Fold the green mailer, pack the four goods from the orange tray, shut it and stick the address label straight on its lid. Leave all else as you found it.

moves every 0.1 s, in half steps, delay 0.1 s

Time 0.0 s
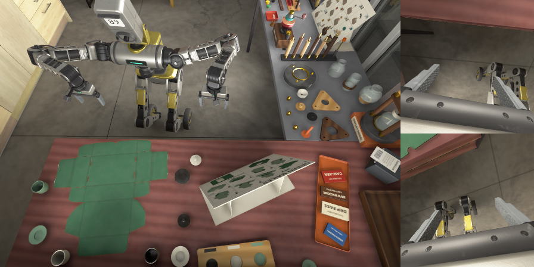C563 R352721413500600500401500517110e296678456 L512713398500600500401500517110e535676464

hold
R500494500 L500496500
R500482500e500482500 L500482500e500482500
R500466500e500464500 L500466500e500466500
R500454500e500456500 L500454500e500454500
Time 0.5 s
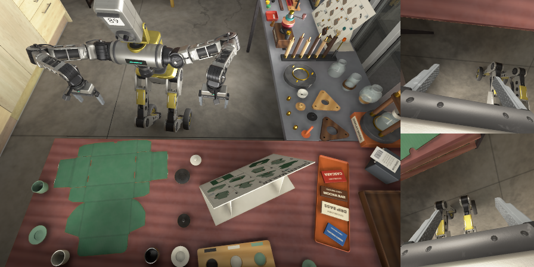C563 R352717413500600500401500517110e296674456 L512709398500600500401500517110e534672464

R500448500e502454499 L500448500e497450500
R500452500e502456499 L500450500e497452500
R500458500e500458500 L500458500e500460500
R500462500e500460500 L500462500e502462499
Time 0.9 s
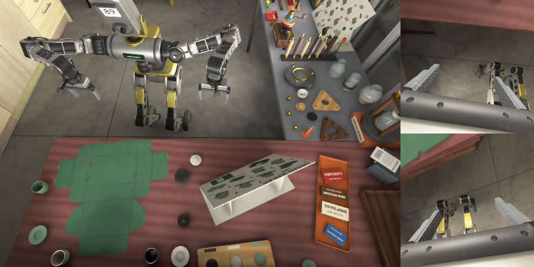C563 R352708413500600500401500517110e296667456 L512700398500600500401500517110e534664464

R500462500e500460500 L500462500e500460500
R500468500e498464501 L500468500e503464500
R500482500e497474500 L500482500e503478500
hold
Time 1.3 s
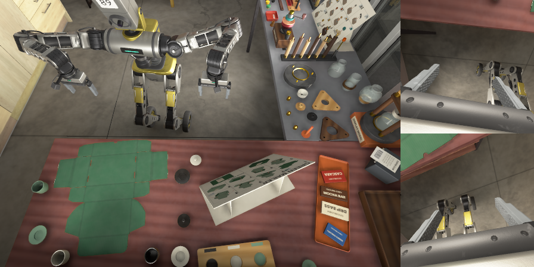C563 R352700413500600500401500517110e296657456 L512692398500600500401500517110e535655464

hold
hold
hold
hold
B501500495
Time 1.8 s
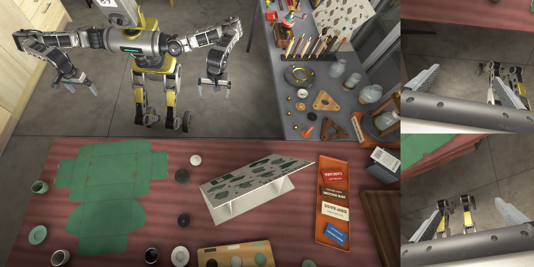C563 R352700413500600500401500517110e295657456 L512692398500600500401500517110e535655464

R500500500 B503500484
B505500469
L497500497 B508500455
R498500501 B510499444
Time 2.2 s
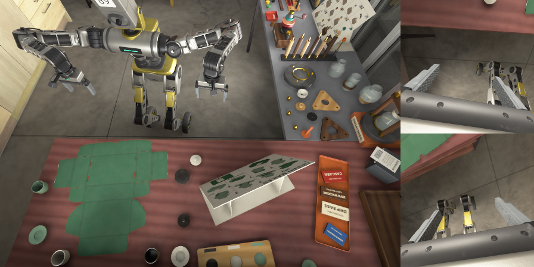C563 R347700416500600500403500524110e292657464 L505692390500600500403500524110e531655451

B511499435
R498500501 L497500500 B511499430
B512499428
B512499429
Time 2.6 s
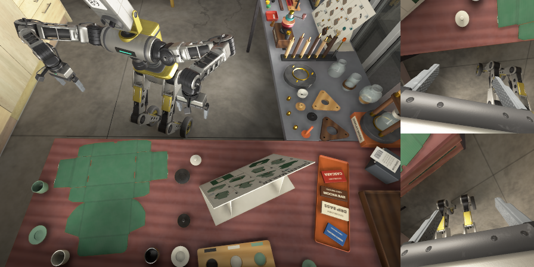C563 R331700426500600500409500543110e287657485 L480692369500600500409500542110e518654423

B511500433
B510500440
B509500451
B506499463
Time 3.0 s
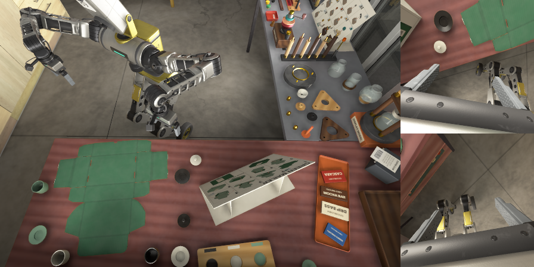C563 R319700439500600500420500559110e287657504 L454692353500600500420500559110e502654400

L503500500 B504500477
L504498502 B503500491
R502500496 L503500500 B510500500
R500500497 B524500502
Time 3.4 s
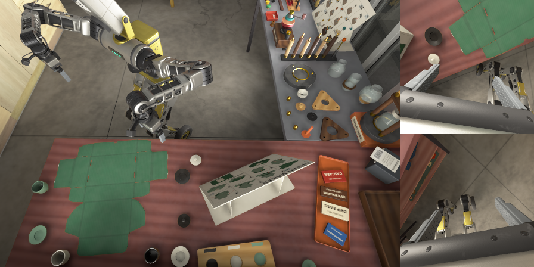C563 R315700443500600500423500564110e286657507 L445692350500600500423500564110e497655395

B540500500
B550500499
B553500499
B550500500
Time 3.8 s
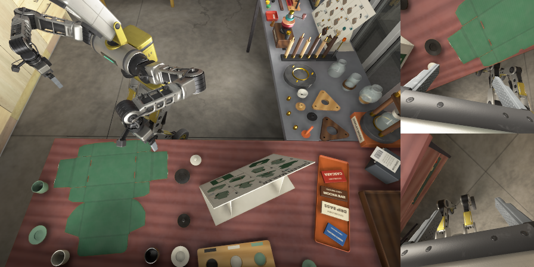C563 R303700429500600500423500564110e273657492 L434692336500600500423500564110e485655380

B541500500
B527500500
B511500500
B501500506
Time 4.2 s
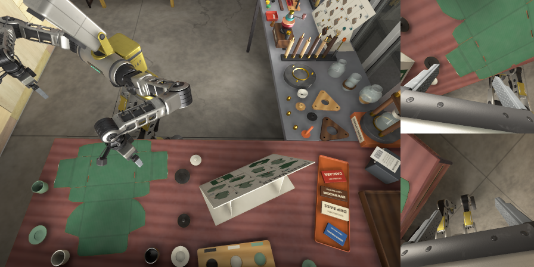C563 R293700416500600500423500564110e265657482 L423692323500600500423500564110e476655370

B498500516
B499500528
R500500497 L502500499 B500500539
L503500500 B500500549
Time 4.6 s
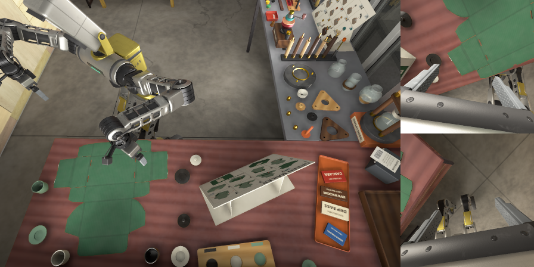C563 R296700411500600500419500559110e264657473 L432692327500600500419500559110e483655377

B500500558
B500500566
R502500499 L501500502 B500500571
B501500574
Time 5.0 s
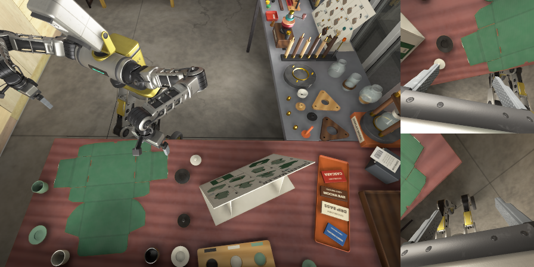C563 R306700395500600500410500543110e263657448 L455692337500600500410500543110e497655398

B501500577
B500500577
B499500575
B500500572
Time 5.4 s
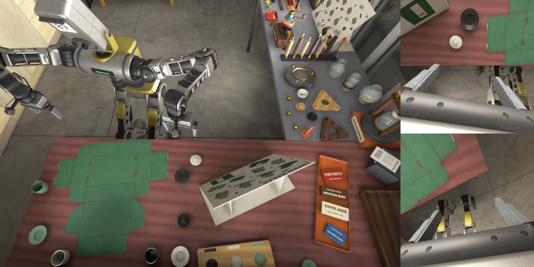C563 R321700380500600500403500524110e267657426 L478692354500600500403500524110e506655418

L500500500 B500500567
B500500560
L500500500 B500500551
R498500501 B500500542
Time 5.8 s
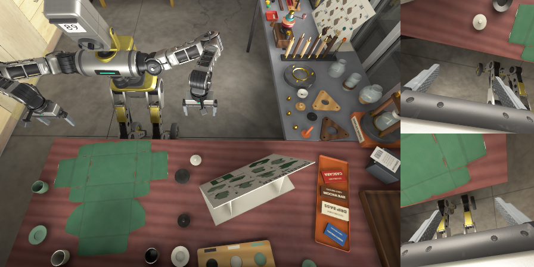C563 R339700367500600500400500502110e277657399 L499692377500600500400500502110e511655448

B500500532
L499500498 B500500520
B500500508
R497500500 L499500498
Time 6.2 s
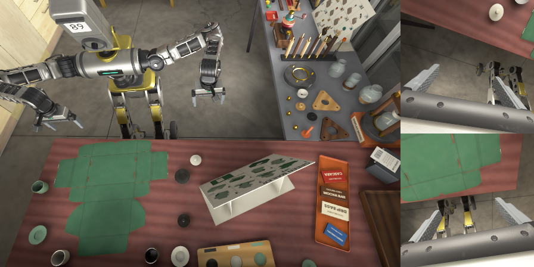C563 R347700364500600500400500493110e281657391 L505692387500600500400500493110e512655456

hold
hold
hold
hold
L500504500498500501500
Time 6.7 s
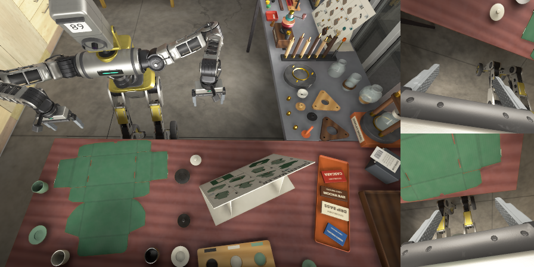C563 R347700364500600500400500493110e281657392 L505692387500600500400500493110e512655456

L502508499498498504500
L500516497499494508500
L501522494497492513500
L499528493496492514500
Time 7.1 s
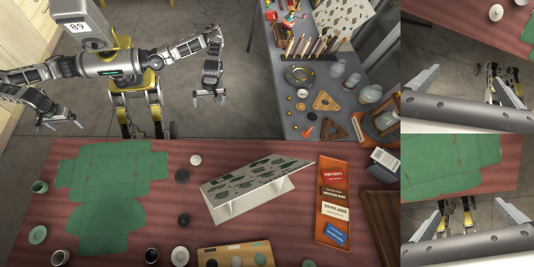C563 R347700364500600500400500493110e281657392 L505695386494600498401494490110e513659456

L494534489496492517500
L489540483495492519500e513546497
L482544478495492522500e514554491
L476548473495494525500e511554485
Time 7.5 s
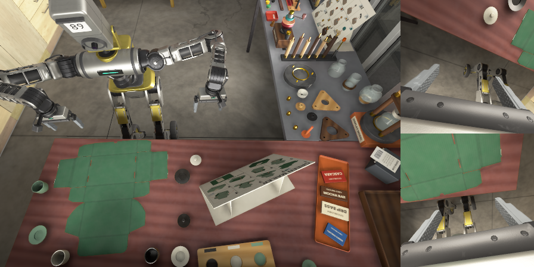C563 R347700364500600500400500493110e281657392 L503702383482598495403481485110e515665456

L466550465496494527500e511558476
L455548457497496525500e511558466
L442546452499500524500
L433542449501502523500e502552446
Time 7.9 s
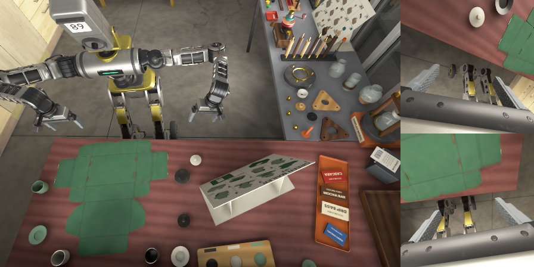C563 R347700364500600500400500493110e281657392 L495713375464593491409463482110e517678451

L426538447504504520500e499546439
L419530445503506516500e494530433
L410522444505508512500e489518426
L407516450506510508500e483512423
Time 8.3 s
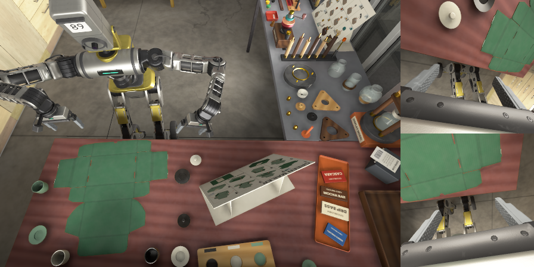C563 R347700364500600500400500493110e281657392 L478721363451587495415450484110e516688438

L408512454504510502500e478504420
L412508459505510496500e475488422
L417502465504512492500e472474425
L425498468503510487500e470466432
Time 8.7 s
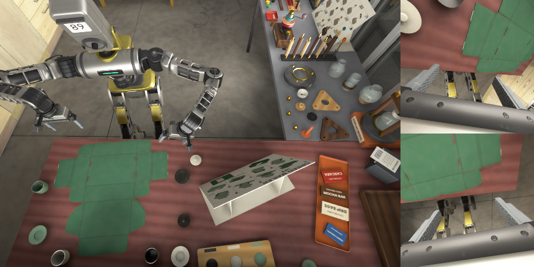C563 R347700364500600500400500493110e281657392 L456723353451587504413452490110e510686416

Re498498501 L434498474502508483500e466458437
L446498475500508482500e463448442
L457496479498506478500e465444454
L468494480497502477500e463448458
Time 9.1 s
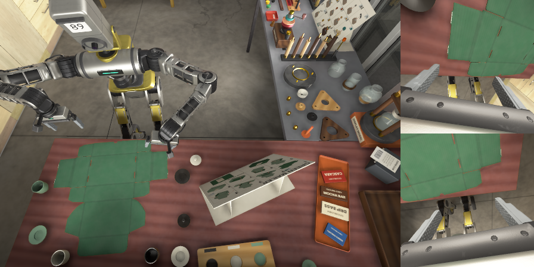C563 R347700364500600500400500493110e281657392 L443722347465593507406465495110e502676403

L478494482497500477500e465450467
L488492482497500477500e467448475
L494490484495498478500e468446483
L499490486495498481500e473454489
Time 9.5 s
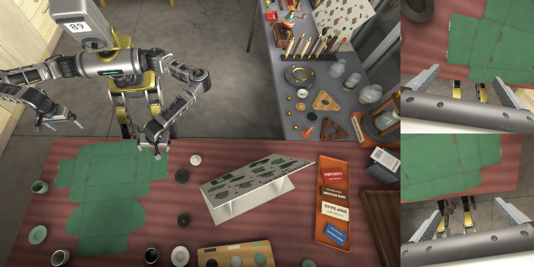C563 R347700364500600500400500493110e281657392 L440721344480598505402480496110e496667398

L503490487494498484500e478464492
L504492489494498487500e481468495
L504494492497498490500e485476497
L503496495498498494500
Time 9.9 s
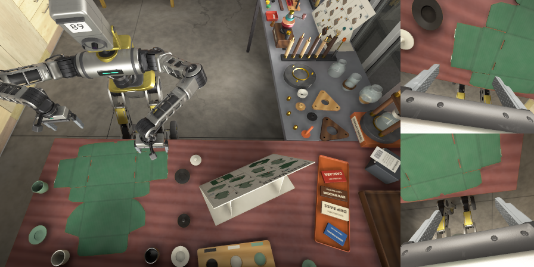C563 R347700364500600500400500493110e281657392 L440719341492600500400492494110e490657396

hold
L500498500
hold
hold
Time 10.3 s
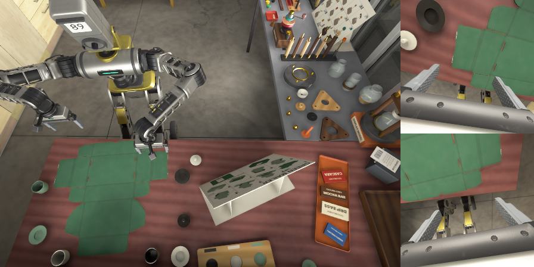C563 R347700364500600500400500493110e281657392 L441718340493600500400493494110e490657396

hold
R476524471500500497490 L506514495500500500486
R452546444500500497480 L510526490500500500471
R441556432500500497500 L511530485
R443554433500500497490 L511530485500500500487
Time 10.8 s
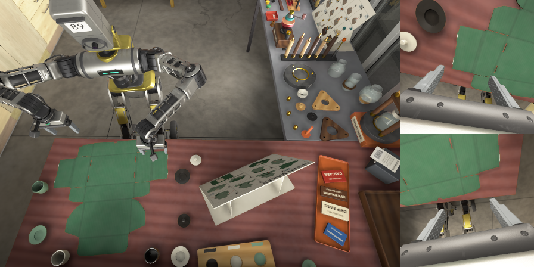C563 R340706356502600501400502493090e277663393 L442722339493600500400493494081e490659395

R444554435500500497500 L511534488
R443554433500500497490 L510536490499500498493
R444554432497500497500 L508538491
R445554433497502497491 L505538493500500500500e495512491
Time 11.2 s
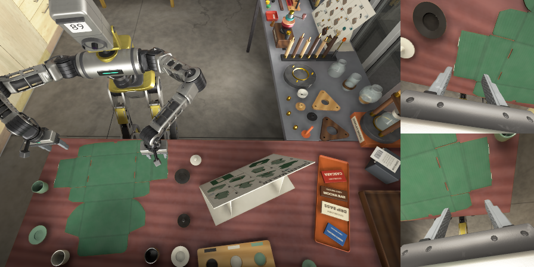C563 R328718341504600501400504493070e276670393 L444729336493600499400493494061e490663394

R448560437 L503540495e496512493
R454568444500500497500 L503540497e496512493
R470582463 L502540499e496514493
R485586481 L500536500
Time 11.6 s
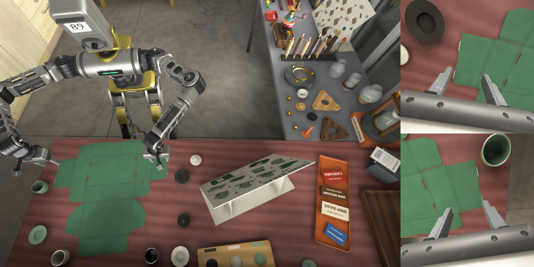C563 R317732329507600501400507494061e277676390 L445738335494600500400494494061e489666392

R495556494 L500524500
hold
hold
hold
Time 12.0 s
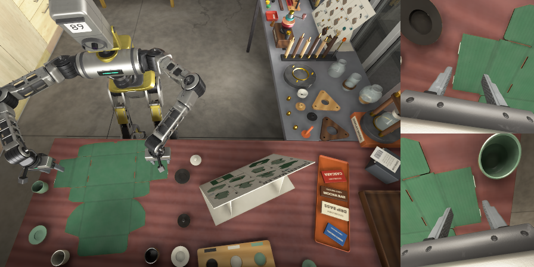C563 R316742327507600501400507494061e277678390 L445742335493600499400493494061e489667392

R503526500e502502499 L500526500
R504550499499500498500e505510493 L498548501
R503544497 L498544501
R500526500 L500524500
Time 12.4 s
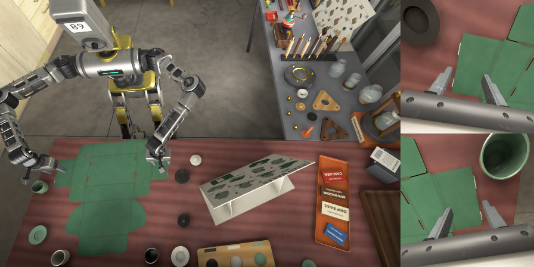C563 R316749327507600501400507494061e278680389 L445749336493600500400493494061e489670390

R500516500 L500516500
R500516500 L500514500
L500510500
hold
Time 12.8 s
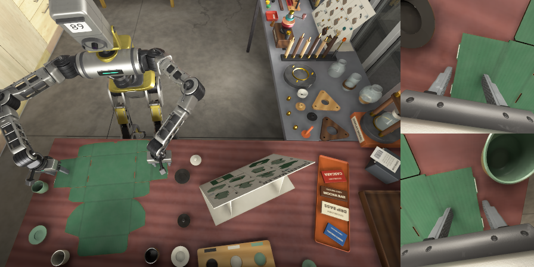C563 R316752327507600500400507494061e278681389 L445752336493600499400493494061e489671390

hold
R511504501 L492502499
R517500502 L484500500
R517498502 L484498500
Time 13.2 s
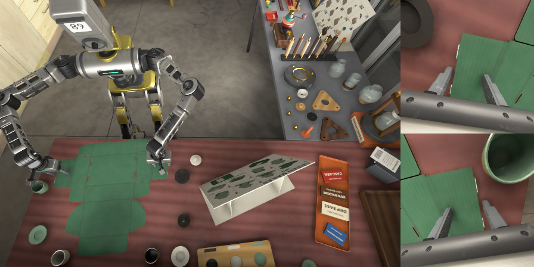C563 R317752327506600500400506494061e278681388 L444752335494600500400494494061e488671390

R508496501 L492494499
R506486501 L494486499
R507474499 L493474498
R513464500 L489464499
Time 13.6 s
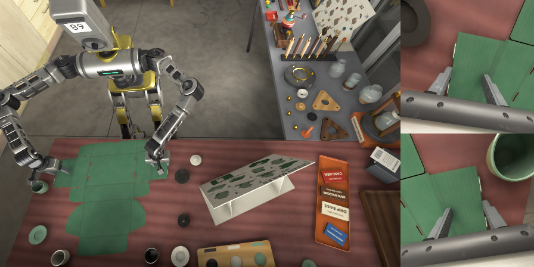C563 R318749327506600500400506494062e279680388 L443749335494600500400494494062e488670389

R517458502 L483458498
R525456503 L476456499500500503497
R533458502 L467456498
R538462502 L460462499e481476492
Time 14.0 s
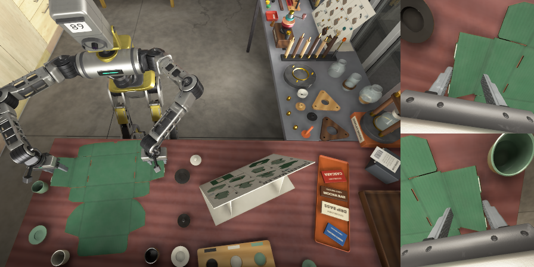C563 R321740328506600500400506494062e279677388 L440740335495600500400495493059e486667389

R538466502 L462468498
R517472502 L484474500
R492478494 L511478494
R487492456 L520492458
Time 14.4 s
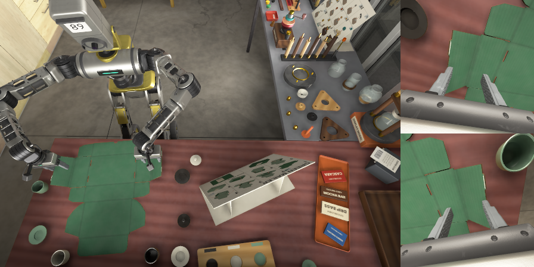C563 R324734327507600500400507494061e280675387 L437734334494600500400494494059e485663389

R494506417 L517506419
R503518399500500500500 L510518401
R512518405 L500518405
R545518432493500501500 L465520425494500499500e419528461
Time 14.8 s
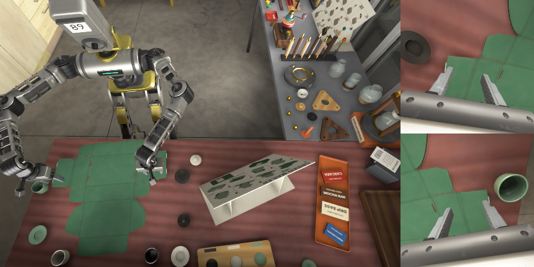C563 R325736308508600501400508494061e295677375 L439736316493600500400493494059e472671380

R572524459489500499500 L433526449489500499500e428518471
R570544481490500500500e537514482 L430544472487500497500e447526479
R553564493493500501500 L449564485492500499500e463532486
R530560496 L474560493
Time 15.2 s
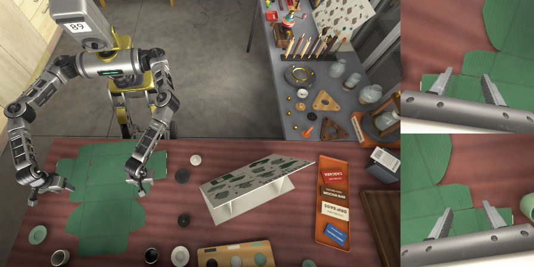C563 R338746302507600494400507493061e305681371 L426746308494600494400493494059e460676375

R512542498497500500500 L487540497
R510520500 L489520499
R514506501 L486504499
R511498501 L490498500
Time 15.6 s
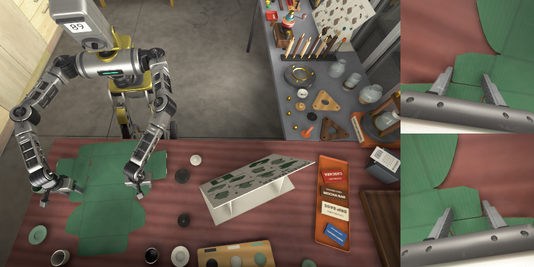C563 R341752302507600493400507493061e306684370 L423751308494600493400493494059e457680375

R506494501 L494496499
R507482502500500497500 L493484501
R510468502501500492500 L490468500498502507500
R517452502501498479500 L483452501498502520500
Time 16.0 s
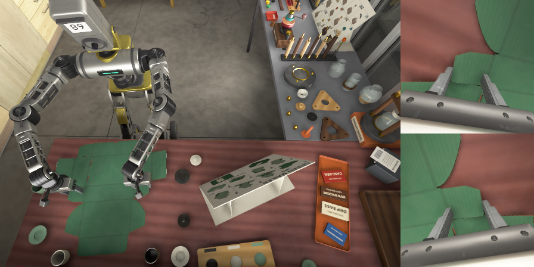C563 R341748302509599493401508494062e306683370 L423748308493599492400492494059e458678375

R524442501502496467500 L476442499498502533500
R534442503502496462500 L466442499499504540500
R539448504504496461500 L459450500499504540500
R548458505504496463500 L452460498498502535500
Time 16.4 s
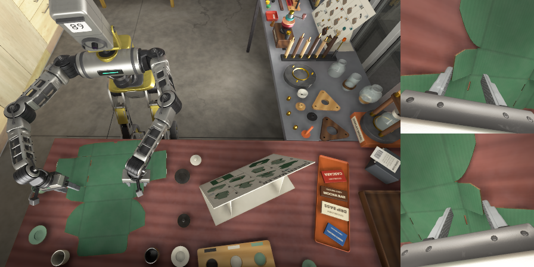C563 R346737303529595494405529492062e302681372 L419737307472596492404471496059e464676377

R551470505502498470479 L449470498498502530481
R549488503502498483500 L452488498500502518500e489500496
R541504503502498496500 L458504499499502506500e479498494
R524508501 L473510499500500500500
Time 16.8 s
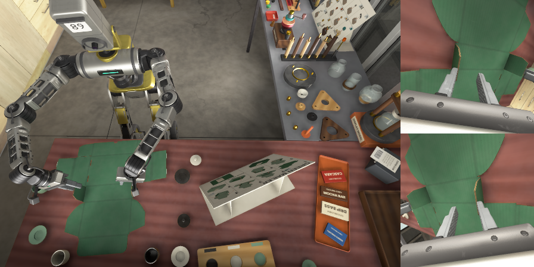C563 R355731303545589496411544491040e302682372 L409731307457590491410456497040e465676377

hold
hold
hold
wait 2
R528522500501502507490 L470524498502500493490
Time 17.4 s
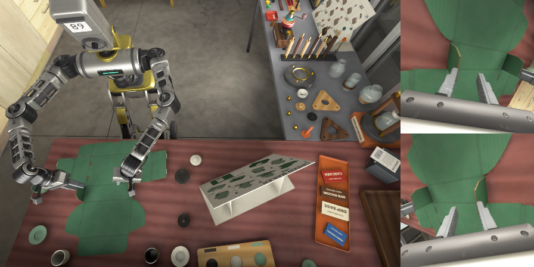C563 R357731304544590496411544491040e303682371 L407731307457590490410456497040e463676376

R555538501500502516500 L442540496503500485500
R559560503501502520500 L435560494502500480500
R548566502500502518500 L449566495500500482500
R533560502 L467560498500500490500
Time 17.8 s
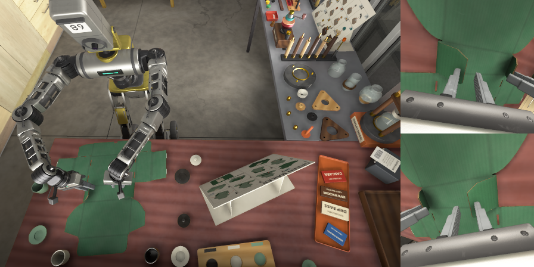C563 R369741304533594495406532492030e313684368 L395741306468594492405468497030e447681373

R513554500 L487554500
R500536500 L500534500
R496506501500500503500 L506508501500500497500
R479466499499500508500 L520468499501500492500
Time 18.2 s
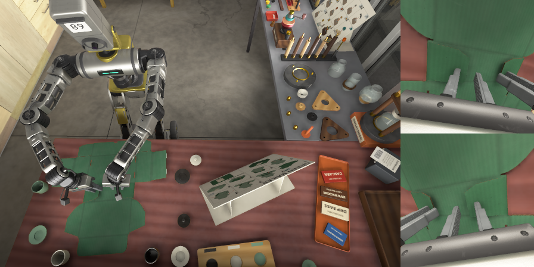C563 R370748304532595495405531492030e315687368 L393748306469595491405469497029e444685373

R462430498500502516515e487446503 L540432501502498483516e513442503
R445426496498502520500 L557426503502498480500e519440505
R433452500499502521521 L567450510504498479524e528458506
R426484517508502522500 L568484527509500480500e539474507
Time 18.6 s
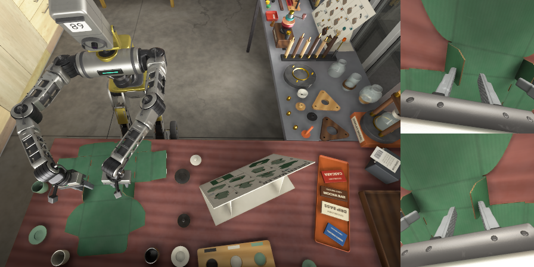C563 R359735304518598494402518493060e311677369 L405735307483598493402483495060e448674374

R432502540514500520500 L562502547514500483500e546476509
R448508563510500512500 L545508567511500488500
R464510579 L526510582
R473510590 L516508593
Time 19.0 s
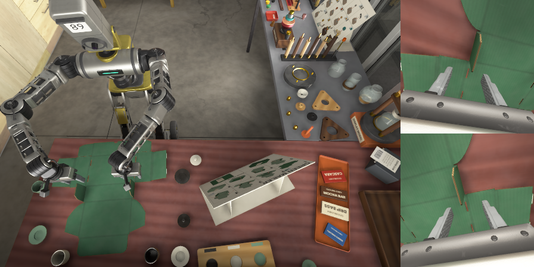C563 R347736316508600500400508495060e299674374 L415737320492600499400492494060e462668377

R474510594 L516508598
R474510594 L516510598e563474533
R472510595501500502500 L514510599502500499500e553474534
R472510595 L514510599e549478535
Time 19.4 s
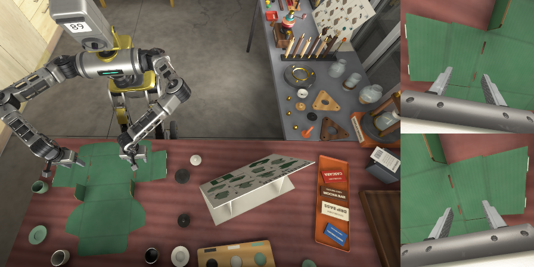C563 R341738337508600500400508495060e283674384 L419738342493600499400493494060e477662385

R474512594 L516512598e545484533
R480532576 L512532581e533498522
R488556554 L507556556
R493550529 L504548530
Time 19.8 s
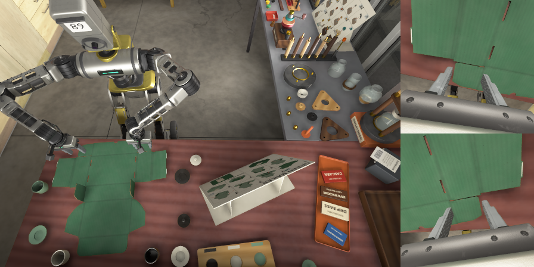C563 R337746354508600500400508495060e274677394 L421745359493600499400493494060e484662389

R498520510 L502520512
hold
R500500500
hold
R500512500 L499512498
